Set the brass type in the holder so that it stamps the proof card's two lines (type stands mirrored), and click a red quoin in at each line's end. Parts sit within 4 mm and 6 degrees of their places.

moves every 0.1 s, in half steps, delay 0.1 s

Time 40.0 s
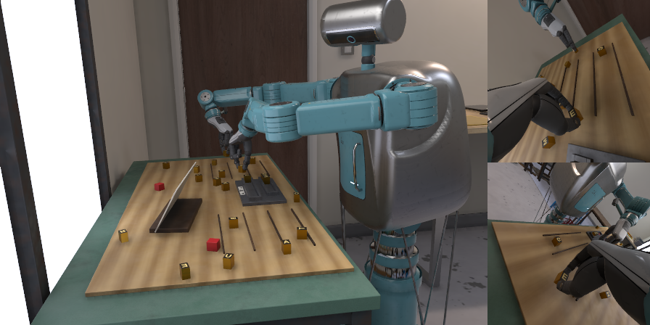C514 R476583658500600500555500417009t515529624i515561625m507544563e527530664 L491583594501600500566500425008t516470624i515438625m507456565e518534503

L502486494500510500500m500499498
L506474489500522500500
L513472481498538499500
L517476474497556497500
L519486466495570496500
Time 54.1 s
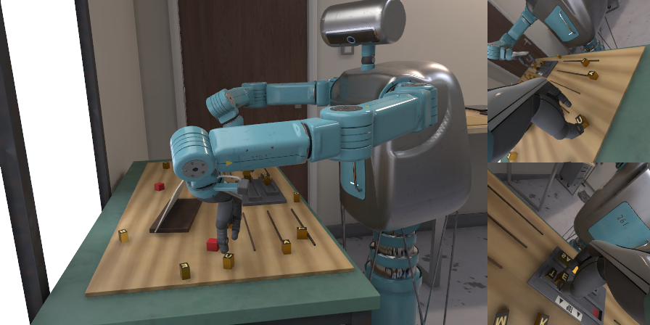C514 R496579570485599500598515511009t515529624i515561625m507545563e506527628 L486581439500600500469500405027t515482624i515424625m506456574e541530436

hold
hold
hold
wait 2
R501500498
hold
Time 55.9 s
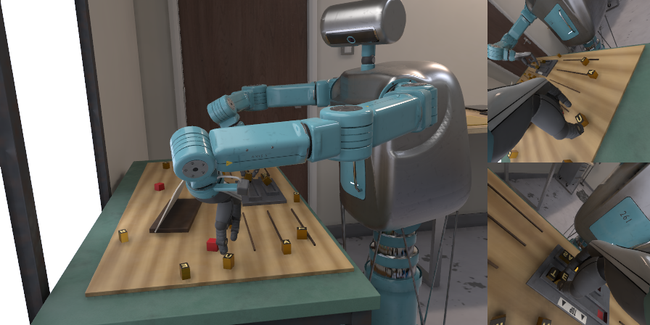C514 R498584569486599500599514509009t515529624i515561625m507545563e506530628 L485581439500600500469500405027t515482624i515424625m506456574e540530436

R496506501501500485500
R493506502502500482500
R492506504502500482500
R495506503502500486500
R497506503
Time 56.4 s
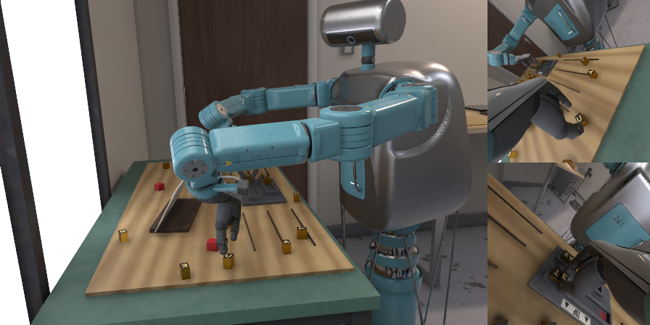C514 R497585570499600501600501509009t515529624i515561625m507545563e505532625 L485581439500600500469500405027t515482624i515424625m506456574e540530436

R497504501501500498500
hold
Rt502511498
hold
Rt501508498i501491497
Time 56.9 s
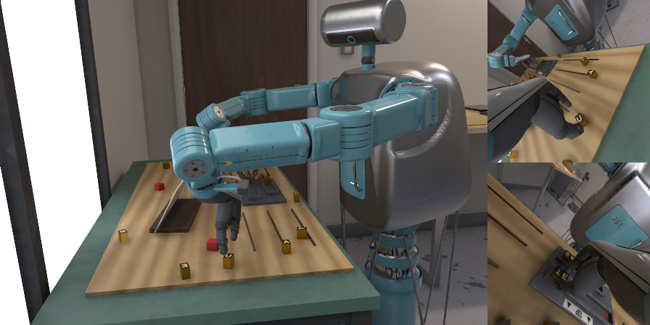C514 R496586570501600502600499509009t515529624i515561625m507545563e505533624 L485581439500600500469500405027t515482624i515424625m506456574e540530436

Rt500503499i500497499
Rt500500499i500501500
Rt500499500i500501500
Rt500498500i500501500
Rt500498500i500502500
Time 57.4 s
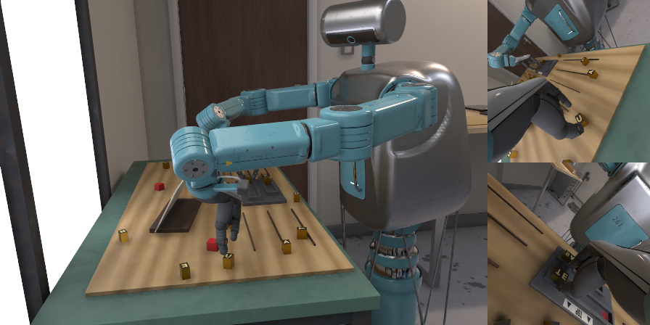C514 R496586570501600502600499509012t515528624i515563626m507545563e505533624 L485581439500600500469500405027t515482624i515424625m506456574e540530436

Rt500495500i500507500m500500502
Rt500489500i500512500m500501504
Rt500492500m500499506
Rm500500506
Rm499499505
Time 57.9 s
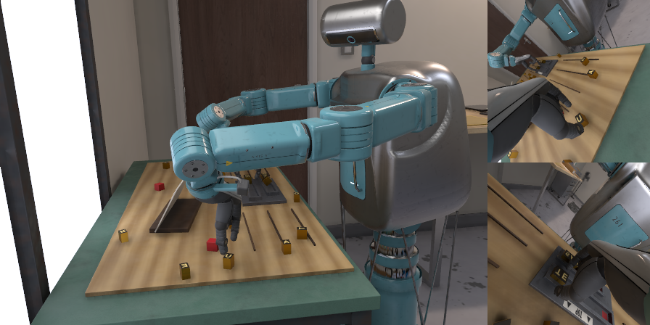C514 R496586570501600502600499509027t515518624i515575626m507545568e505533624 L485581439500600500469500405027t515482624i515424625m506456574e540530436

Rm499499505
hold
R500498500m500500502
R502494501
R504484499
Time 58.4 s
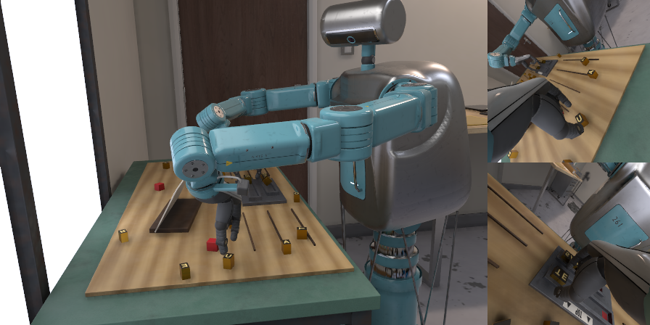C514 R496586570501600502600499509028t515518624i515576626m506544574e505533624 L485581439500600500469500405027t515482624i515424625m506456574e540530436

R509472497
R523466488e499478504
R540468481497498501500
R552482477
R556496476
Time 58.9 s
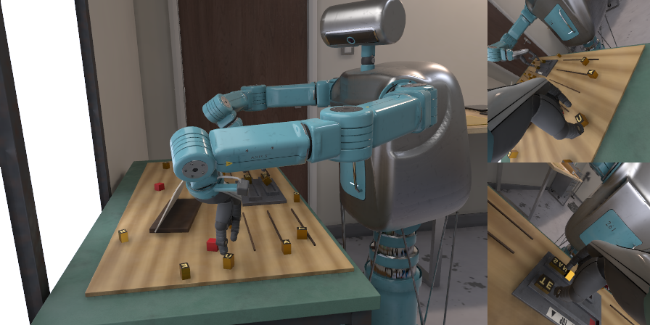C514 R503579567500600501599500510028t515518624i515576626m506544574e505530625 L485581438500600500469500405027t515482624i515424625m506456574e540530436

R544506481498500499500
R527508488
R515508494
R508506496
hold
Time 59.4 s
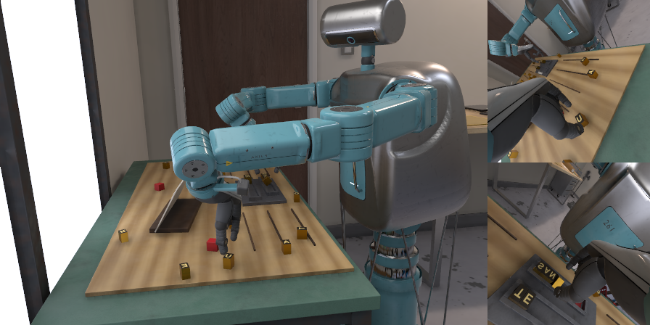C514 R511580564500600500599500510028t515518624i515576626m506544574e505531625 L485581439500600500469500405027t515482624i515424625m506456574e540530436

hold
hold
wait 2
R500512500500498500500
R500524500
R500530500
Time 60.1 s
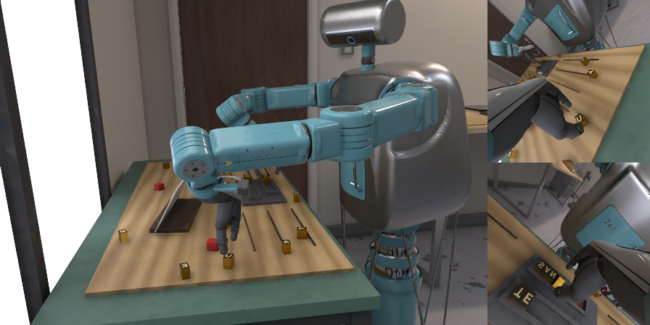C514 R512583563500600500599500511028t515518624i515576626m506544574e505533624 L485581439500600500469500405027t515482624i515424625m506456574e540530436

R498528499e502508501
R500522500
R500514500
hold
R500502500
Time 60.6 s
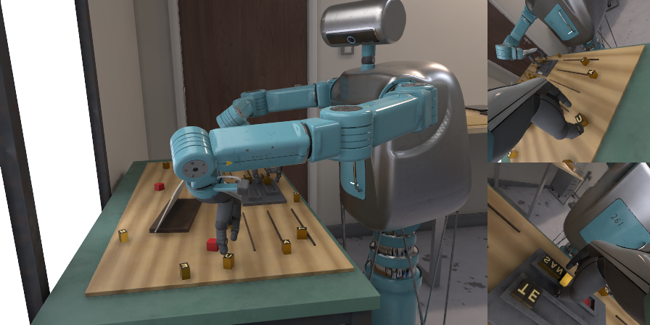C514 R511588563500600500599500511028t515518624i515576626m506544574e505534624 L485581439500600500469500405027t515482624i515424625m506456574e540530436

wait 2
Rt500502500i500496499
Rt500505500i500494499
Ri500495500
Rt500504500i500496500
Rt500499500i500496500
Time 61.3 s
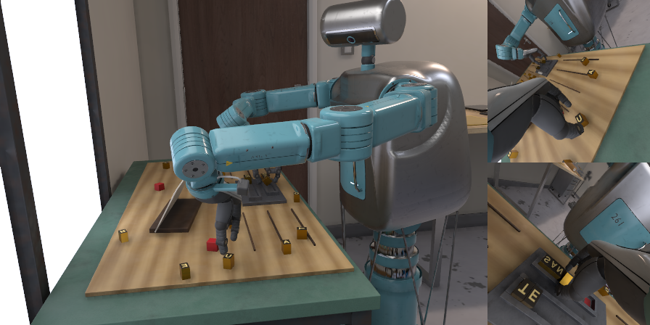C514 R511588563500600500599500511021t515521624i515571625m506544574e505535624 L485581439500600500469500405027t515482624i515424625m506456574e540530436

Ri500496500
Rt501500500i500501500
Rt500505499i500497499
Rt501510498i501492498m500500497
Rt501511498i501491498
Rt500506499i500495499m500500497
Rm500500497
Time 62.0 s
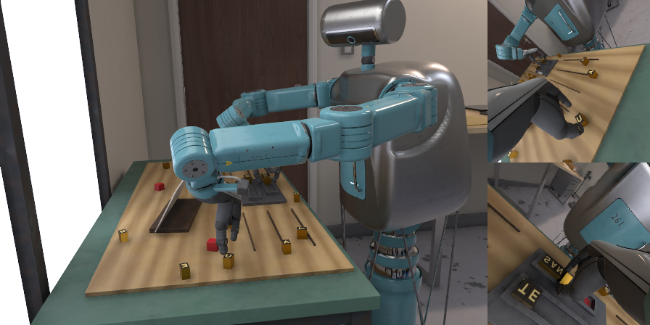C514 R511588563500600500599500511018t515523624i516568625m506544571e505535624 L485581439500600500469500405027t515482624i515424625m506456574e540530436

Rm500500497
hold
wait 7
R500498500
R500494500
R500490500
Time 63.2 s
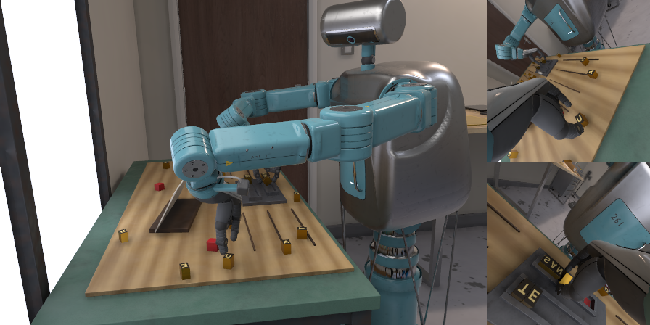C514 R511587563500600500599500511017t515524624i515567625m506544568e505534624 L485581439500600500469500405027t515482624i515424625m506456574e540530436

R500488500t501505500i501496500
R500484500t501506499i501495499m500500499
R500480500t501506499i501494499m500500498
R500478500t500507499i501493499m500500497
R500478500t500507499i501493498
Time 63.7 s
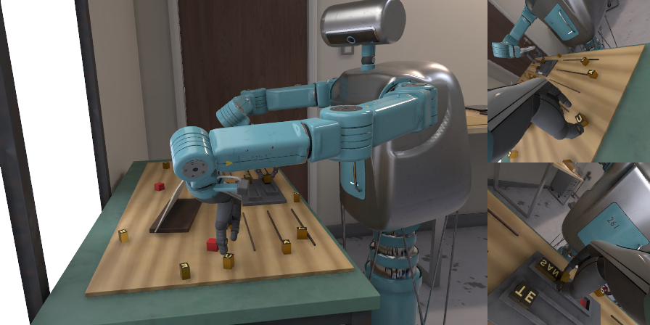C514 R511583563500600500599500511010t516528623i516563624m506544566e505532624 L485581439500600500469500405027t515482624i515424625m506456574e540530436

R500486500t500508499i501491498m500501498
R500494500t500509498m500501498
hold
Rt501510498i501490497
R499498502
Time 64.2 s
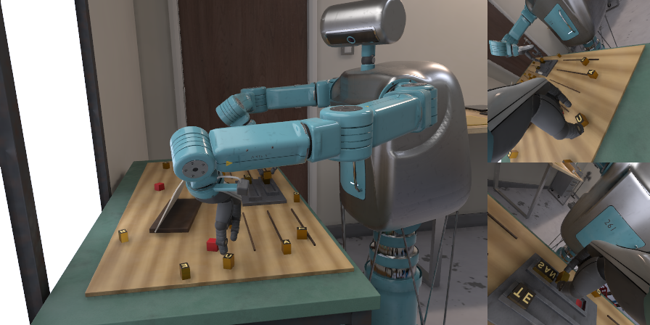C514 R511581563500600500599500511010t515529624i516563625m506545563e505531624 L485581439500600500469500405027t515482624i515424625m506456574e540530436

R492486510
R484478524
R473486544e508486534
R461502561e511492544
R449520578e515504551
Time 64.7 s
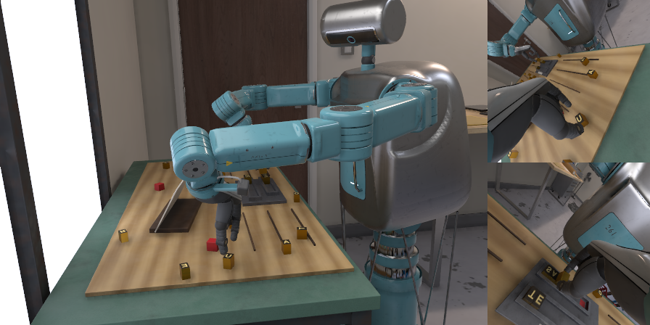C514 R507578570500600500599500511010t515529624i516563625m506545563e506530628 L485581438500600500469500405027t515482624i515424625m506456574e540530436

R444532587e517500550
R448536582e516492541
R456534572e513498532
R469528551e508506520
R480516529
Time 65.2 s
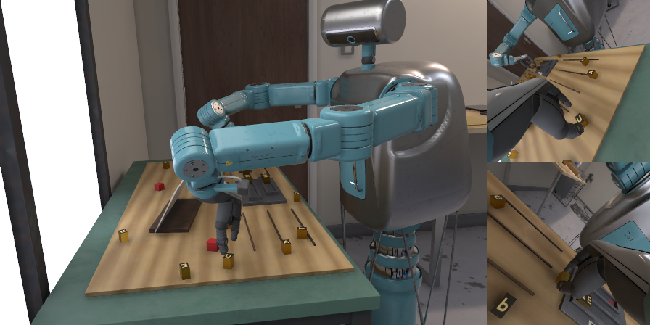C514 R494586591501600500599499511010t515529624i516563625m506545563e509529639 L485581439500600500469500405027t515482624i515424625m506456574e540530436

R489506513
R496504507
hold
hold
R501500498499500502500
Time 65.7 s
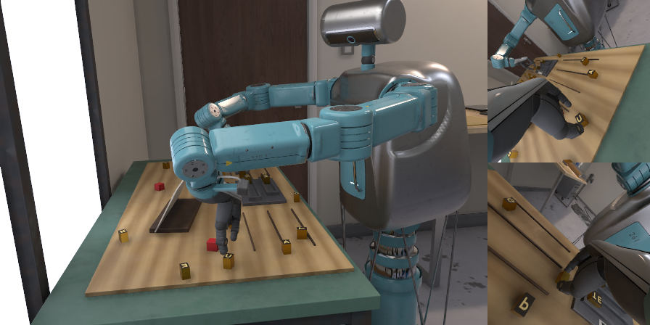C514 R492588594500600500599500511010t515529624i516563625m506545563e510530641 L485581439500600500469500405027t515482624i515424625m506456574e540530436

hold
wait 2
R500502500
R500506500
R500508500
R500508500t502510497i501490497m500500499
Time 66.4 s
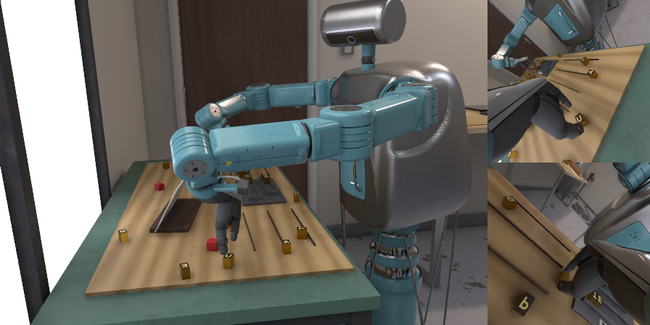C514 R492589594500600500599500511010t515529624i516563625m506545563e510531641 L485581439500600500469500405027t515482624i515424625m506456574e540530436

R500500500
hold
hold
hold
hold
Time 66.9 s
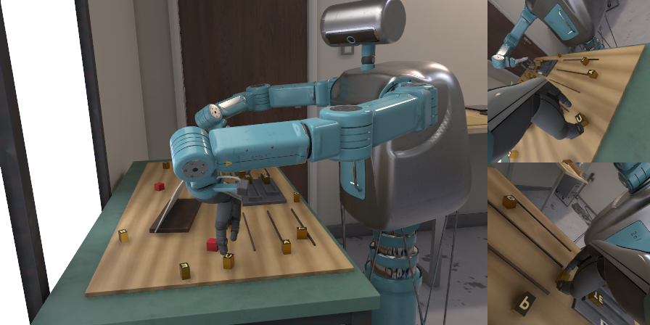C514 R492589594500600500599500511010t516529624i516563625m506545562e510531641 L485581439500600500469500405027t515482624i515424625m506456574e540530436

hold
R500500500501500498500t501509498i501491498
Rt500504499i500496499
Rt500499500i500500499
R500500500500502500500i500501500
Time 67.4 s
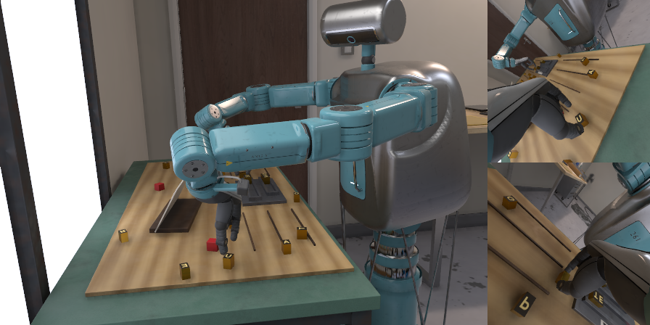C514 R492589594500600500599500511011t516529624i515564625m506545562e510531641 L485581439500600500469500405027t515482624i515424625m506456574e540530436

R500496500t500498500i500501500
R500492500t500498500i500502500
R498484499t500496500i500503500
R500478500t500492500i500509500m500499505e498480499
R500472500t500492500m500499506e501468503
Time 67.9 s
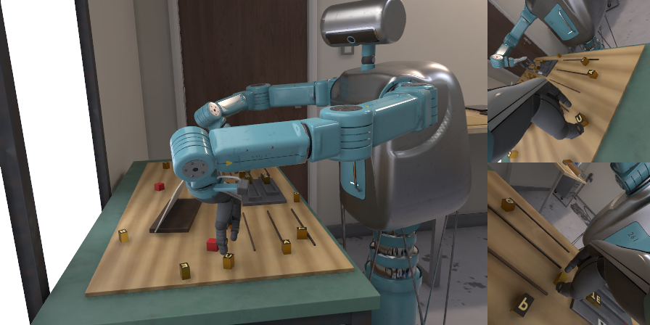C514 R492586594500600500599500510016t516525624i515567625m506545562e510530641 L485581439500600500469500405027t515482624i515424625m506456574e540530436

R500470500i500506500m500500506e500472500
R500478500m500500506
R500488500m500500506
Ri500501500
hold
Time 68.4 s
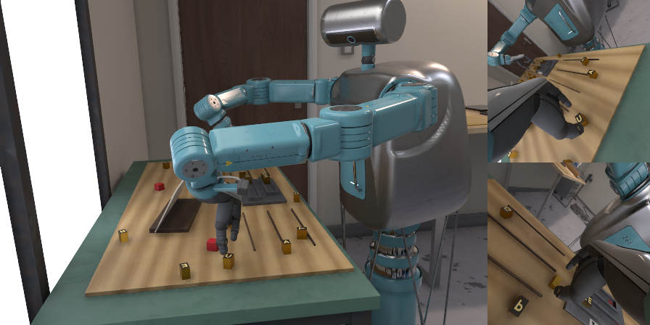C514 R492581594500600500599500510026t516518624i515575625m506544573e510525641 L485581439500600500469500405027t515482624i515424625m506456574e540530436

hold
R500500500
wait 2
R500502500 L500502500
Re501494496 Le498496508
Re504488493 L500502500e493490515
Re507484492 Le491482522
Re507482492 Le486482529
